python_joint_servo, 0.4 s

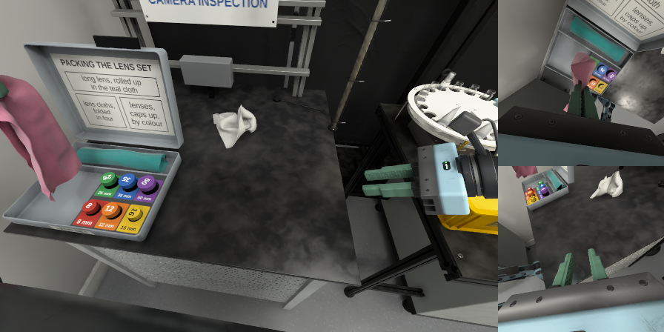R joints 115 73 -89 124 113 -41 -35, 464 -189 142, 24 75 -62, 95 -30 0, 28. L joints 154 70 -95 100 105 -116 48, 437 436 301, -1 4 -100, 28 -96 -4, 3. Torso joints 366. Base. Head 8 50. Camera 205 11 463, 64 9 -77, 14 -99 0
right.servo_j([2.009, 1.278, -1.559, 2.157, 1.975, -0.715, -0.605])
right.gripper.move(0.028)
left.servo_j([2.691, 1.219, -1.664, 1.737, 1.837, -2.021, 0.845])
left.gripper.move(0.003)
torso.move(0.366)
base.move(0.000, 0.000, 0.000)
head.move(0.140, 0.872)

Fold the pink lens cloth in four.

left.servo_j([2.742, 1.085, -1.670, 1.718, 1.953, -1.997, 1.186])
left.gripper.move(0.000)
